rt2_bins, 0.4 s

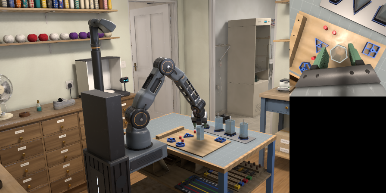R 525 -70 108, 49 31 -82, 53 -85 0, 56. Base. Camera -852 -1131 695, 64 74 -22, 75 -66 -6

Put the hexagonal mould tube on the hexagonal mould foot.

0 128 128 113 128 128 128 103 128 128 128
